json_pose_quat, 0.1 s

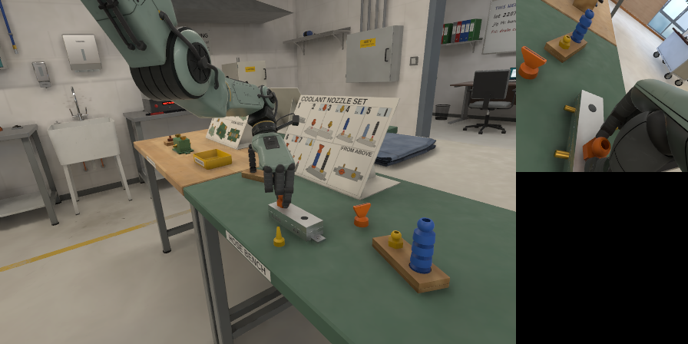R 547 137 900, -1 -1 -100, -50 -87 1, 14, tips 20 32 149, 21 76 150, 8 54 75, -13 51 67. Camera 92 -330 1200, 60 73 -33, 75 -65 -8
{"arm": {"position": [0.547, 0.137, 0.900], "rotation": [0.007, 0.966, -0.258, -0.002], "gripper": 0.014, "thumb": [0.020, 0.032, 0.149], "index": [0.021, 0.076, 0.150], "middle": [0.008, 0.054, 0.075], "ring": [-0.013, 0.051, 0.067]}}

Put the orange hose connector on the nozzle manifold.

{"arm": {"position": [0.547, 0.136, 0.900], "rotation": [0.004, 0.967, -0.255, -0.003], "gripper": 0.000, "thumb": [0.021, 0.044, 0.146], "index": [0.023, 0.065, 0.147], "ring": [-0.013, 0.052, 0.067]}}
